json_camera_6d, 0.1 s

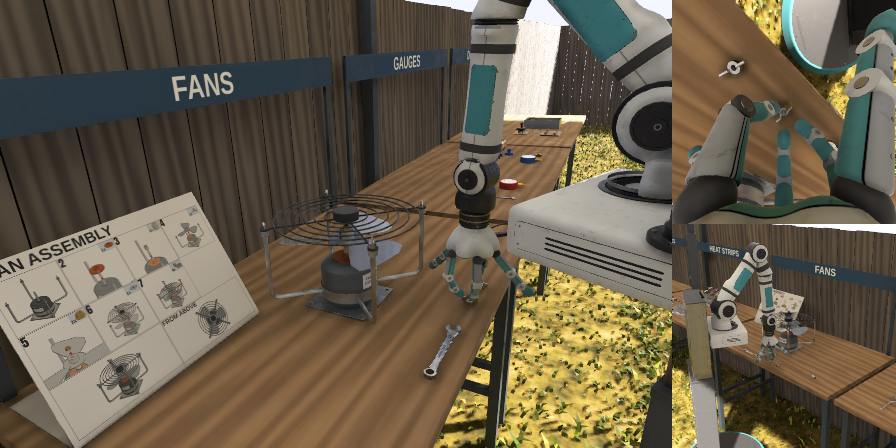R 289 140 976, 6 94 35, -65 30 -70, 29, tips 0 -22 147, 109 -35 132, 13 18 147, -13 18 146, -112 -36 130. Base. Camera 526, -6 -94 -35
{"arm": {"position": [0.289, 0.140, 0.976], "rotation": [0.761, 0.186, -0.621, -0.646, 0.300, -0.702], "gripper": 0.029, "thumb": [0.000, -0.022, 0.147], "index": [0.109, -0.035, 0.132], "middle": [0.013, 0.018, 0.147], "ring": [-0.013, 0.018, 0.146], "little": [-0.112, -0.036, 0.130]}, "base": [0.000, 0.000, 0.000]}

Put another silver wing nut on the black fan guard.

{"arm": {"position": [0.289, 0.143, 0.977], "rotation": [0.761, 0.186, -0.622, -0.646, 0.300, -0.701], "gripper": 0.029, "thumb": [0.000, -0.022, 0.147], "index": [0.113, -0.036, 0.129], "middle": [0.013, 0.018, 0.147], "ring": [-0.014, 0.018, 0.146], "little": [-0.114, -0.037, 0.128]}, "base": [0.000, 0.000, 0.000]}
